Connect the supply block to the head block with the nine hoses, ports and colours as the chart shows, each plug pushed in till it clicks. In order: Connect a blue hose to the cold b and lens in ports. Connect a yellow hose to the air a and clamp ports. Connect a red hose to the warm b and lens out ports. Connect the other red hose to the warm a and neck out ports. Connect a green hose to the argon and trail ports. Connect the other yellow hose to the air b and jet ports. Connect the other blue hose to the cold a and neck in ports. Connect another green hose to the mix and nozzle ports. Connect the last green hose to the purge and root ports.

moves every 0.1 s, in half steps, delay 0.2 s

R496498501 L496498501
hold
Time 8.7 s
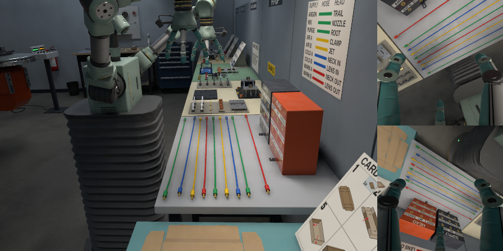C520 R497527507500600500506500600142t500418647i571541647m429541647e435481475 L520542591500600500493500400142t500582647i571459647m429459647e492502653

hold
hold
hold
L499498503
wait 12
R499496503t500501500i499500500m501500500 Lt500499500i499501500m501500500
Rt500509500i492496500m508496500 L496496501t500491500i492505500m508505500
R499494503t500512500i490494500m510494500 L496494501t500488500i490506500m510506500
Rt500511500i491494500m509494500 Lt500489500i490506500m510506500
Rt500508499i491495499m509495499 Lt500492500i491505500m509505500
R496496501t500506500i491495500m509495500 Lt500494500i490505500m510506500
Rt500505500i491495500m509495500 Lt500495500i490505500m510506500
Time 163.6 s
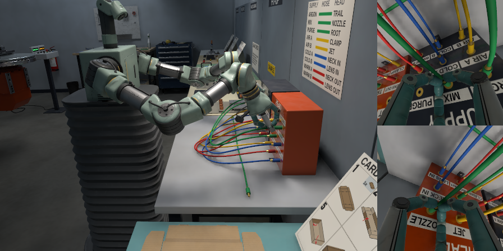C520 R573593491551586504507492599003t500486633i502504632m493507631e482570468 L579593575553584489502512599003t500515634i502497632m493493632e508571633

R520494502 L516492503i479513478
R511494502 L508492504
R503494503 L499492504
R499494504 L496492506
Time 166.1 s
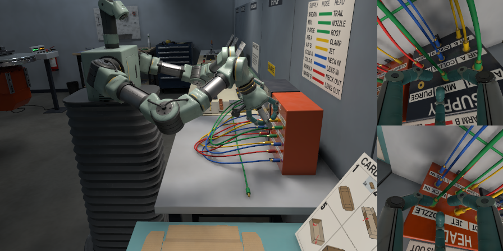C520 R568587491551586503509491599031t500477633i521512633m480512633e480568464 L575586577552585490501511599032t500523632i521488633m479488633e509568636

R463522462501550515500 L469480575503454516500m501500500
R472538457500552511500 L480490581502448512500e503460539
R475542454500552511500 L483494584501446510500e503462537
R474544452499552509500 L485498584501446510500
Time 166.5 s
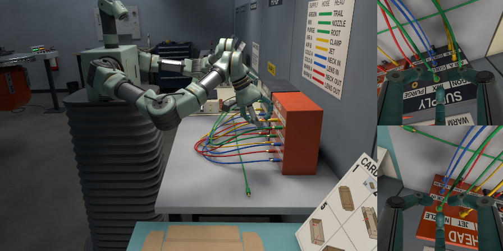C520 R561587486543590494531492595031t500477633i520512633m480512633e478563461 L568582585544590500482508598031t500523632i520489633m480488633e511560640

R474546452501552508500 L486502586503446508500
R474546452501552508500 L486510586501446508500
R476548451501552508500 L486520586501444508500
R477546453501552508500 L486532586501444508500
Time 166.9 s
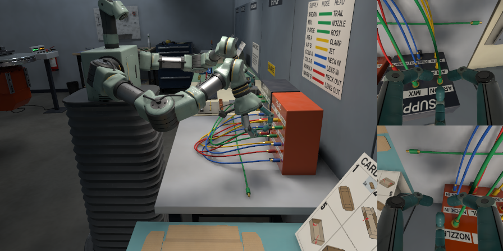C520 R557594478536592483555494583031t500477633i520512633m480512633e477563459 L566582598538592513456506589031t500523632i520489633m480488633e511554647

R477548453500552506500 L486544586500444506500
R475546454502554506500 L484558586498444507500e487518541
R474546452502554506500 L484572586498446505500
R474546452502554506500 L484584586496446506500
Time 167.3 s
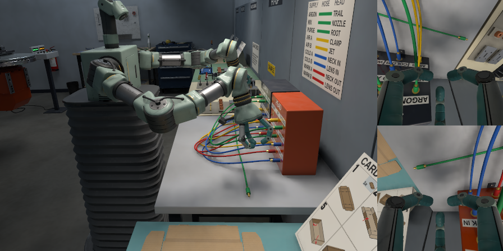C520 R554601471527593475576496565031t500477633i520512633m480512633e476564458 L564587611529593523432504573031t500523632i520489633m480488633e510550654

R474546452502552506500 L485590588498446505500
R474546452504552505500e503518509 L485594588496446506500
R477544453504550505500 L485594584498446505500
R478542455504548505500 L486590579498450505500
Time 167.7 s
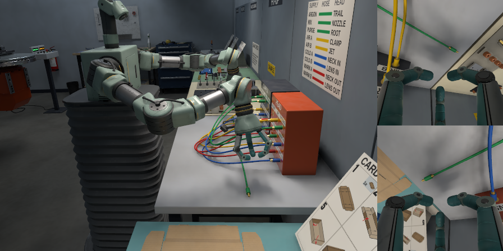C520 R550609463516594470591498542031t500477633i520512633m480512633e475565458 L562600623519594528414502551031t500523632i520489633m480488633e507555661

R480538461503542503500 L487580570498454505500
R482530468501534504500 L489564559499464503500
R486522477501526502500 L489546542499474503500e489534506
L493526528498484501500
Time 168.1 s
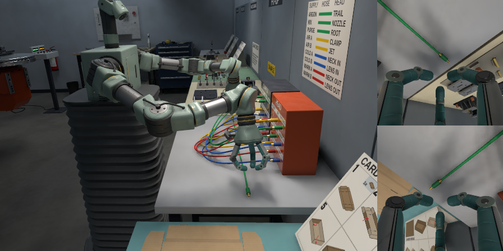C520 R547616456507595470598499519031t500477633i520512633m480512633e475567459 L560613635509595530404500527031t500523632i520489633m480488633e504561666

R494504494 L495512515
hold
hold
hold
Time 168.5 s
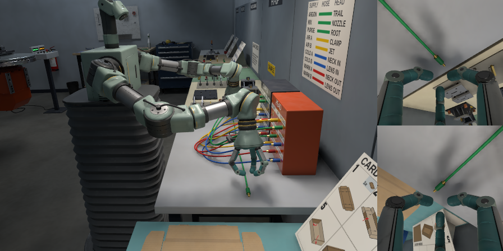C520 R546618454503595469599500510031t500477633i520512633m480512633e475568459 L559618639506595530402500519031t500523632i520489633m480488633e502565668

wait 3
L497498499
hold
hold
R496510506500506500500 L497512492
R498528511500510500500 L496530489500498500500
R497554516500512500500 L496556482
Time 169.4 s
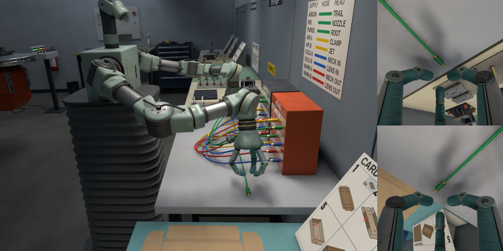C520 R546618453503595469599500510031t500477633i520512633m480512633e475568459 L559618639506595530402500518031t500523632i520489633m480488633e502565668

R497572516500514500500 L497572484
R496572512 L497574486
R497564510t500504500i496498500m504498500 L497564492t500496500i496502500m504502500
R497546503t500512500i489494500m511494500 L497546497t500488500i489506500m511506500
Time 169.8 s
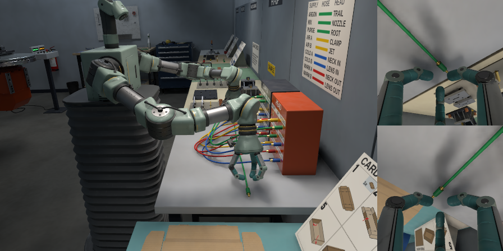C520 R546624455501595469600500505031t500477633i520512633m480512633e475571461 L559625637505595530402500518031t500523632i520489633m480488633e502569665

R497532503t500505500i495497500m505497500 L497532499t500496500i495502500m505503500
R497520503t500504499i495497499m505497499 L496520501t500497500i495503500m505503500
R497512503t500499499i495497499m500499499 L496514501t500503500i495503500m501501500
Rt500499500 L497512503m501501499
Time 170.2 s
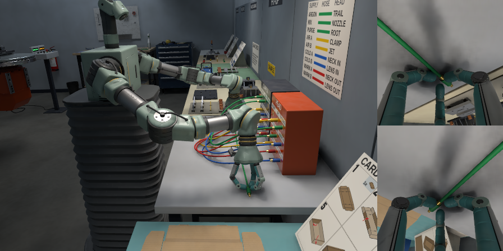C520 R546633456500595469600500502016t500484633i514508633m486509633e475575463 L559633636505595530402500517016t500516633i514492633m486491633e501574663

R496510499m500499500
Rt500503498i498498498m505497497 Lt500494497i496504496m508505495
Rt500504498i498498498 Lt500488493i490507490m514508489
Rt500505498i498498498m506496497 Lt500483489i484510484m520512483
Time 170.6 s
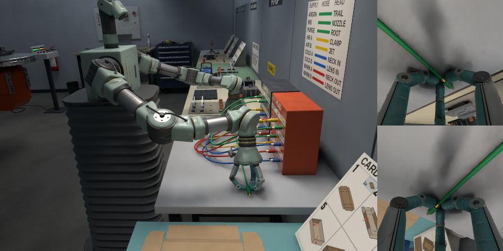C520 R546634456501595470600499502013t500483633i509506632m486508632e475576463 L559634635506595529402501518013t500519633i508494632m487493633e501575663

Rt500505498i498497499m505496497 Lt500482488i485510485m519513482
R495504498t500505497i498497499m505495497 L495504504504498501500
R495496498494500502500t500506497i497497499m505494496 L494496502509498501500i484509486m516513485
R496484499490500501500t500507497m505494496 L496486501513500500500t500483488i484510485m517514484
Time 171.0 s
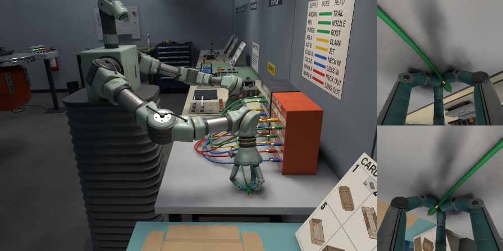C520 R546634457502595470600499502008t500484632i506505629m491508631e475576463 L559635636506595529402501518004t500515631i505497628m494493629e501575663

R495470504482500504500t500507496i496496498m506494495 L495470498517500500500
R496456506478500504500t500508496i495496497m507493495 L496458495521500499500t500482487i483510484
R496450508480500503500t500509495i494495496m507492494 L496452495521500499500m517514483
R496456508481500500500i493495495m508492493 L496458495518500498500t500485490i486508488m514513487
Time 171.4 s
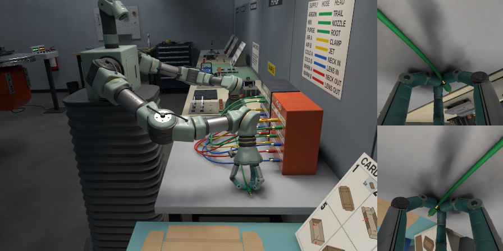C520 R546634456501594467600500502007t500485633i506505629m492508631e476576463 L559634635506594533401500517004t500515632i505497629m495492630e502574662

R498470507t500510493i492494494m508491492 L497470497513500500500t500486491i488508490m512512489
R498482505t500511493i491494493m509491492
Rt500512493
Ri490494492m510490491
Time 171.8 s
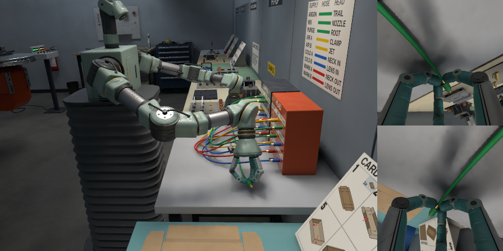C520 R546627457500591458600501502006t500485633i506504630m493508631e477574464 L559628635506590542401499517004t500514633i505497630m495492630e504570659

hold
Rt500513491i488492490m511489489
hold
Rt500514490i487492489m512488488
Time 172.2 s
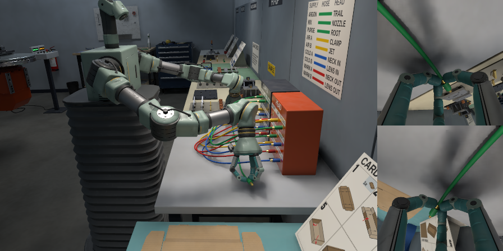C520 R546627457500590456600501502005t500486633i506504630m494508631e477573464 L559627635506590544401498517004t500514633i505497630m495492631e505569658

R494490502500504500500 L492490501500498500500
R489478504500508500500 L485476499499492498500
R473462507500514500500 L466462499499488496500
R451452511499516498500 L443450501499484496500
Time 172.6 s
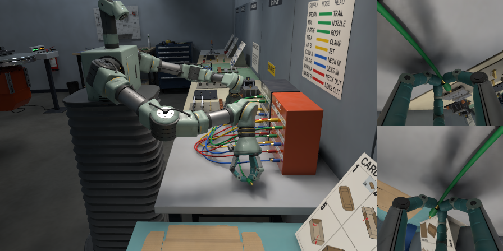C520 R546626457500590456600501502005t500486633i506504630m495508631e477573464 L559627635506590544401498517004t500514633i505497630m495492631e505569658

R422454513499516498500 L415452505497484497500
R393464515 L388464506t500485490i486508488m514513487e484460563
R373476513502506499500t500516488i485491486m514487486 L368478511t500483488i484509486m516514485
R360484513t500518487i483490484m516486484 L358486512t500482486i483511483m518515482
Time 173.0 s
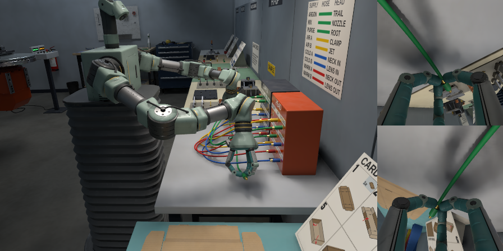C520 R541621458497590456600500495005t500486633i506504630m495508631e475570460 L553621634505590544401500510004t500514633i505497630m495492631e504564663

R356490513t500519486i482489482m517486482 L356490513t500481485i481511481m519515480
R354490513m517485482 L353492512e478472550
R353492512t500519485i481488481m517485481 L353494512
R353492512 L353494512
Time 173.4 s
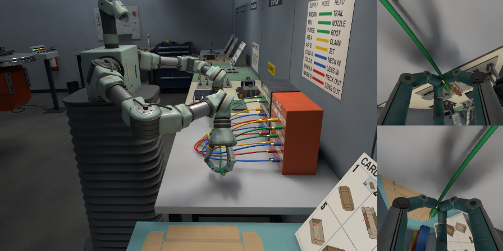C520 R522618460497590457600499493004t500486633i506504630m495508631e463566449 L533618635504590543400501508004t500514633i505497630m495493631e501558674

R356490513503498501500 L358490512499502503500
R365486514503494501500 L365486509499506503500e489478523
R406480516501484502500 L405480502499516503500
R473472518499472503500 L469472490501528502500
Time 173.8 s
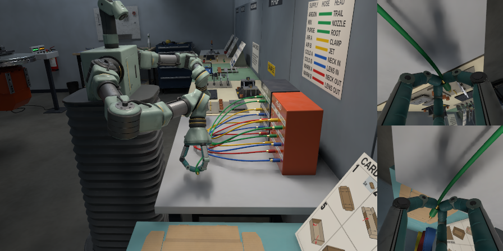C520 R501617461498590457600499493004t500486633i506504630m495508631e450560440 L512618637504590543400501508003t500514633i505497630m495493631e498553680

R538466518496460501500 L535466479502540499500
R585460519496452501500t500516488i484490486m514487486e547516519 L581462471504548499500t500484488i485509486m515513485
R604458518496448499500t500515490i486491488m512488488 L601460467504552499500t500485490i487508489m513512488e518486472
R609456521497448499500 L604456465504552499500e517490471
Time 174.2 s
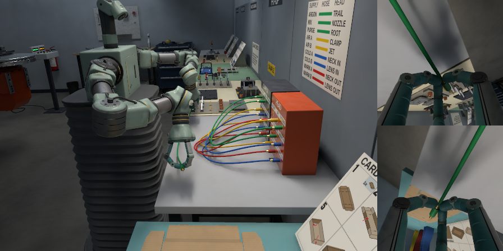C520 R492614464502590457600500504004t500486633i506504630m495508631e444558437 L503614636509590542402501519003t500514633i505497630m495493631e498550681

R604454525497448497500 L600454460503552497500e517492471
R602454532498446494500 L597452455502552495500i486508488e516498473
R599454539500446494500 L593454446500554494500
R596454549502446493500 L588454437497554492500
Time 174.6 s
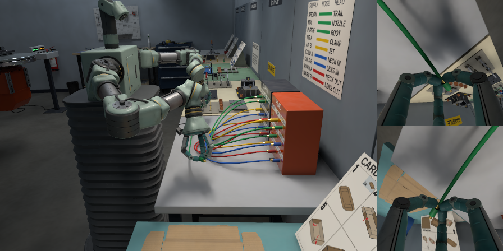C520 R508609466513590458595500530004t500486634i505504631m495508631e452560441 L519609631520590540410500544003t500514634i505497631m495493631e500548677

R593452558504448492500 L583454428495554493500
R590452568505448490500 L578452421493552492500t500484488i485509486m514513486
R584450576507448489500 L572452415490552491500
R580450582509448488500 L568450410488552491500t500485489i486508487m514513487e514554450
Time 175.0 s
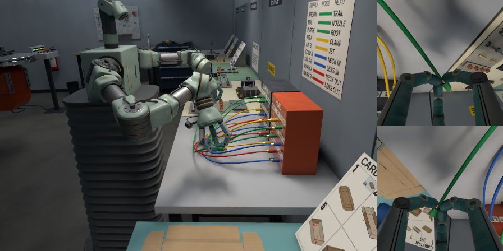C520 R524602473527589464584497555004t500486634i505504631m495508631e459564446 L533602622532589532426503567003t500514634i505497631m495493631e503550672

R577450585511448488500 L563452403488552491500t500484489i485509487m514513486e515562440
R577452592513448489500e559534560 L561454398487552492500t500482487i484510484m516514484
R578458600514450493500 L561458389485550495500t500481485i482511482m518515481
R577464609515450495500 L558464382482550498500t500480485i481511481m519516480
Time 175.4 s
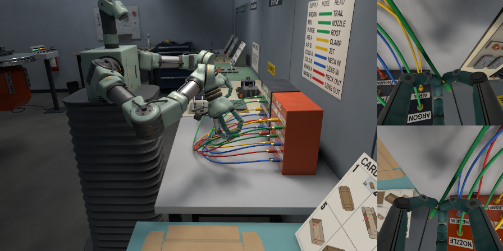C520 R537595484539589476566491575004t500486634i505504631m495508631e467567452 L545595608542589518446509584003t500514634i505497631m495493631e505556665

R574470618516452498500 L555470372482548502500
R569476628520454502500 L549478364480546505500
R564482632519456506500e575514599 L544484359482544509500t500480484e510536378
R561488636520458510500e573512606 L538490357481540511500
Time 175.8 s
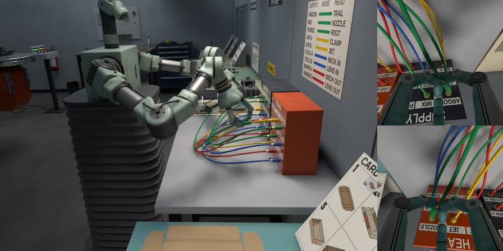C520 R549590500545589494544483588004t500486634i505504631m495508631e476570462 L554590590546589499469517594003t500514634i505497631m495493631e508564653

R558500628519462510500 L537500364483536512500
R556514612516470509500 L538514380484530510500
R550526586511478507500 L535526407487522507500
R540530558t500516489i485491487m513487487 L531532438
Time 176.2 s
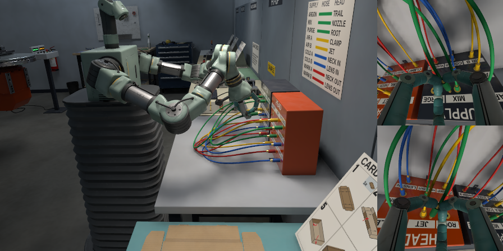C520 R559588520541590513525475594004t500486634i505504631m495508631e487572476 L561588569538591482488524596003t500514634i505497631m495493631e509567635

R527526533504492501500t500517487i483490484m515486484 L521528465496508501500
Rt500515490i486491488m512488488
R505508507 Lt500481486i482511483m517515482
Lt500485489i486508487m513513487
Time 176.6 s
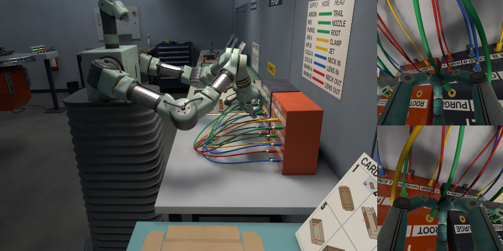C520 R566593531536591521517472594004t500486634i505504631m495508631e492574486 L567593556533591474496529596003t500514634i505497631m495493631e509569623

Rt500515489 L498498501
hold
hold
hold
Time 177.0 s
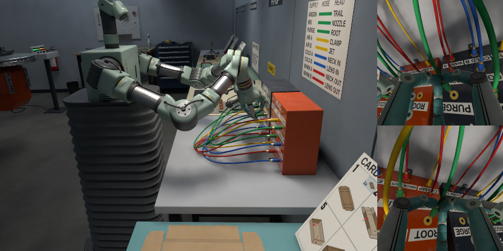C520 R567594532536591522516471594004t500486634i505504631m495508631e492575488 L567594555533591473497529596003t500514634i505497631m495493631e509569622

R504494501 L506494506
R512492498 L514490510
R521494499 L522490509
R525496500 L525494506
R524498502 L523498500
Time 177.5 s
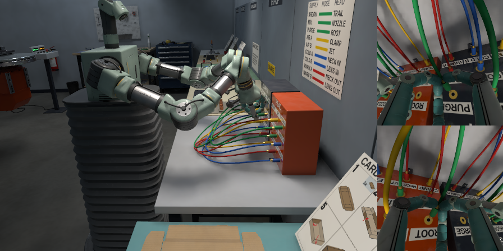C520 R568594531536591522516471594004t500486634i505504631m495508631e493575488 L569594556533591474497529596003t500514634i505497631m495493631e509569622

R522500503 L520500497
R518500502 L516500498
R514498504499502498500 L514498497499498498500
R510494503500504494500 L509496501499498496500
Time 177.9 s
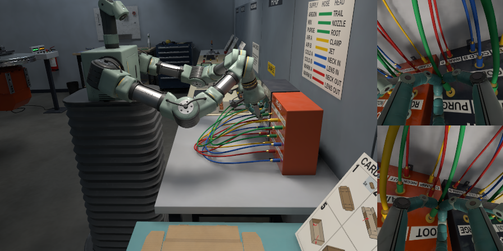C520 R572594531536591522516471594004t500486634i505504631m495508631e494573490 L573594556533591474497529596003t500514634i505497631m495493631e509567620

R504492501499506492500 L505492502497498492500
R504488499500508487500t500516488i485490486m513487486 L504492505498496488500
R504486499501510485500t500518487i483489484m515486484 L502492506497496486500
R506484498500510483500t500519485i481488481m517485481 L504490505498494484500
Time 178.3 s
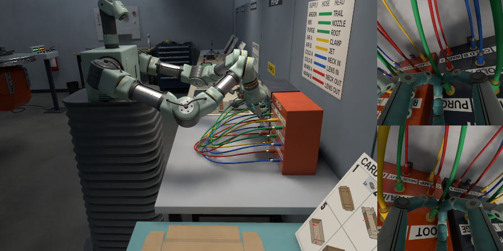C520 R573594531538590521517470594004t500486634i505504631m495508631e495573492 L575594555535590473497530596003t500514634i505497631m495493631e509566619

R506486498500510483500t500520484m518485480e489522500 L504490505498494484500t500483487i484509485m515513484
R508488497500510481500 L506490504498494482500t500481485i482510482m517514482
R508492499499510479500 L508492506498494482500t500479483i480511480m519515479
R509492501500510477500 L510494505497494480500
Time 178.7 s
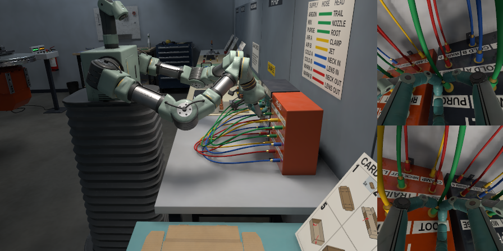C520 R574593531546587520519469593004t500486634i505503631m496508631e493576490 L575593555542587473497531595003t500514634i505497631m496493631e509568621

R513492500500508477500 L514494504497492480500
R523492498500506481500 L522494503498494484500
R531494498t500521484 L530494502
R531494498 L531494504
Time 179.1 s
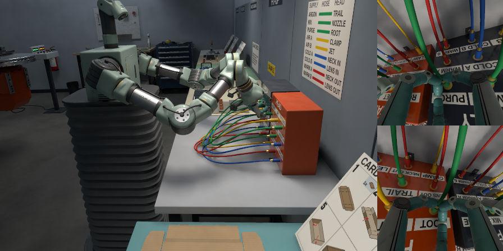C520 R575593531556581517520467592003t500486634i505503630m496508631e491580490 L576593555550582474497532595003t500514634i505497631m496493631e508571623

Lm518515480
R520492497i480489481 L518494504
R516492498 L514494504
R508492499 L506494504
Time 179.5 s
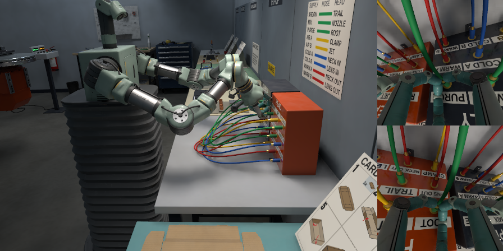C520 R577593531558580517520466592004t500486634i506503630m497508631e491581491 L578593555553581474497532595003t500514634i505497631m496493631e508572622

R500492500 L498494505
R496492499 L493494505
R494492500 L491494505
R494492500 L491494505
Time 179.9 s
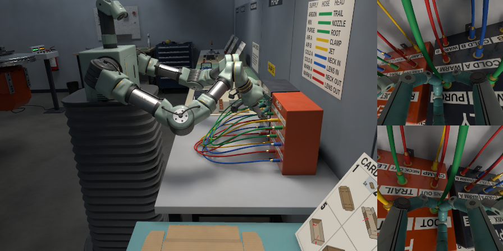C520 R577593531559579517520466592004t500486634i506503630m497508631e491581491 L578593555553581474497532595003t500514634i505497631m496493631e508572622

hold
hold
hold
hold
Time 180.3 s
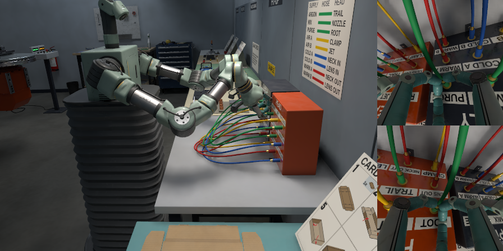C520 R576593531559579517520466592004t500486634i505503630m496508631e490582489 L578593556553581474497532595003t500514634i505497631m496493631e508573623

R498492501t500518486i483490484m515487484 L495494504t500481485i483510483m517513482
Rt500508492i495497493m504494493 L499494503t500492492i494503493m505506492
R500492500t500496498i509505501m490502500 Lt500504498i509495500m490498500
Rt500491500i515508502m485506502 L501494502t500509498i515492501m485494501
R501494502t500490500i516509503 Lt500510499i517491503m486495502
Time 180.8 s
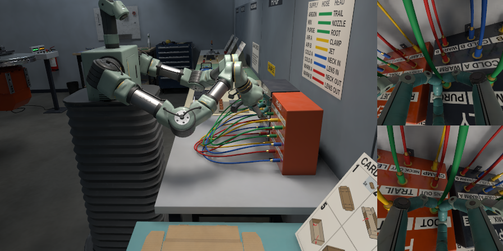C520 R576593531559579517520466592004t500486634i505503630m496508631e490582489 L578593556553581475497532595003t500514634i505497631m496493631e508573623

R497496503t500493499i510506502m489502502 L497496503i511494503m489497503
R492488501t500498499i504502501 L491486505t500502500i504497501m495500501
R484474497t500501499m492500502 L484474510m495500501
R469456492497498503500i499500500m492501502 L474460516501502502500i499500500m496500501
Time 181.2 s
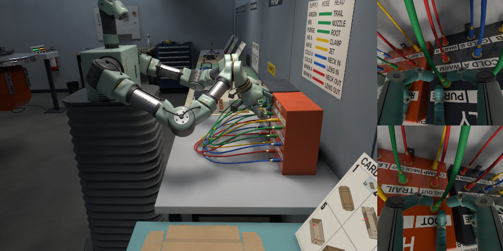C520 R576592530559579517520466592028t500476633i520511632m486511631e490581489 L578592556554580474497532595029t500524633i520489632m484488632e508572623

R456438488494494508500i499500500m493501502 L462452518504504505500
R441416483489488517500m497501501 L451442524510506511500m499500500
R433400473483484523500m502500500 L445432530517508517500m501500500
R436390457478488527500 L451414547524506521500
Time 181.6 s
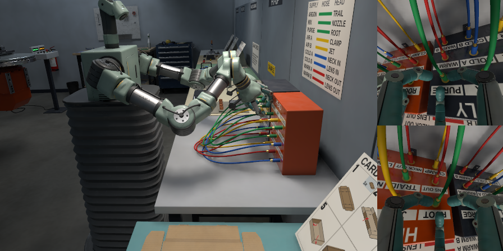C520 R573587530558580516519467592032t500477632i520512633m478511633e490579487 L575588557553581474497532595031t500523633i520488633m479488633e508571625

R446390443471492527500 L461398563531504521500
R459392432469500520500 L472386578533498514500
R470398428468504511500m501500500e503386473 L479382584533494503500
R478408431470508500500 L482390581530492494500
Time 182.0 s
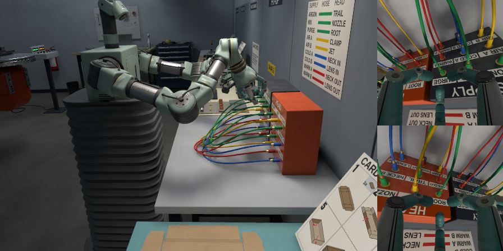C520 R564573524548587511516478596031t500477632i520512633m479511633e493563480 L568578563545587481498522598031t500523633i520488633m480488633e511561627

R483420440474508492500 L486402573526492489500
R489438451479506488500 L488422557519494487500e498418537
R491454463483504489500 L492440543513496489500
R495470479 L495462527508496493500
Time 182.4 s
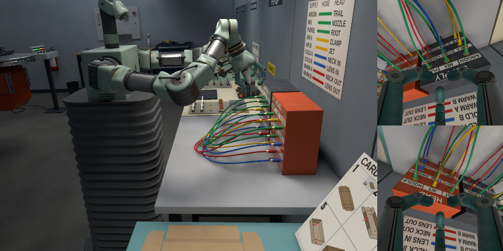C520 R561560513545589496520494598030t500477632i520512633m480511633e492547475 L565562575545589497495506600030t500523633i520488633m480489633e513543633

L495480517505498496500
R497490497497502499500 L496490508
hold
hold
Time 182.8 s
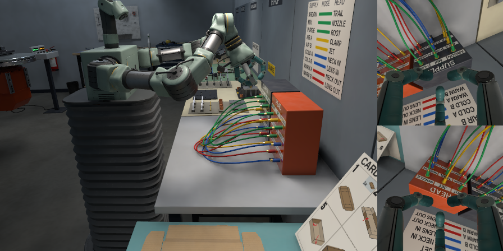C520 R560554508549586490521500598030t500477632i520512633m480511633e491543473 L565554580550587503493501600030t500523633i520488633m480489633e512534637

hold
hold
hold
hold
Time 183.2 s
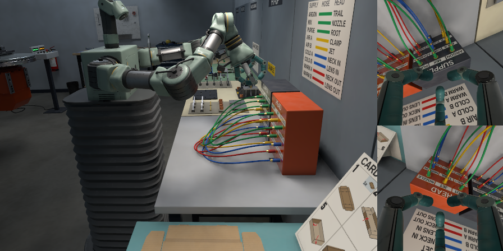C520 R560554508549586489522500598030t500477632i520512633m480511633e491542473 L565554580550587504493500600030t500523633i520488633m480489633e512534637

hold
hold
hold
hold
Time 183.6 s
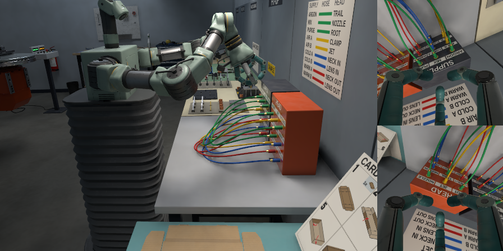C520 R560554508549586489522500598030t500477632i520512633m480511633e491542473 L565554580550587504493500600030t500523633i520488633m480489633e512534637

hold
hold
hold
hold
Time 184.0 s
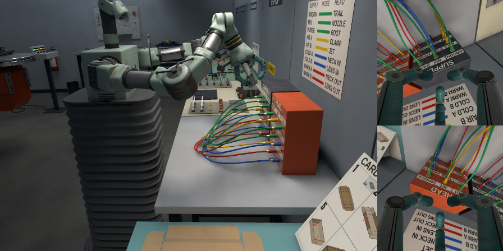C520 R560554508549586489522500598030t500477632i520512633m480511633e491542473 L565554580550587504493500600030t500523633i520488633m480489633e512534637

done
